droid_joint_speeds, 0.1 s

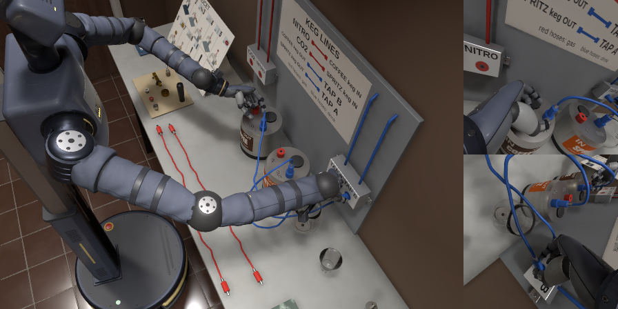R joints 73 37 -76 43 101 -53 -125, 751 -353 1100, 69 -22 -69, -14 90 -42, 7, tips 15 32 124, 15 65 126, 6 43 74, -10 41 65, -21 39 59. L joints 47 38 -74 95 -1 -28 134, 618 46 1081, 29 -81 -50, -94 -33 -1, 21, tips 15 -22 124, 15 -72 125, 7 -43 74, -10 -41 65, -21 -39 60. Torso joints 909. Base. Camera 276 -844 2180, 16 55 -82, 96 -27 0

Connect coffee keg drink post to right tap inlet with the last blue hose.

[-0.01, 0.04, -0.01, 0.08, -0.02, 0.02, 0.04, 0.92, 0.002, -0.017, 0.008, -0.009, 0.008, -0.002, 0.000, 0.000, 0.000, 0.000, 0.000, 0.000, 0.000, 0.000, 0.000, -0.01, 0.01, 0.01, 0.02, -0.01, 0.00, 0.00, 0.79, 0.000, 0.000, 0.000, 0.000, 0.000, 0.000, 0.000, 0.000, 0.000, 0.000, 0.000, 0.000, 0.000, 0.000, 0.000, 0.000, 0.000, 0.000, 0.00]
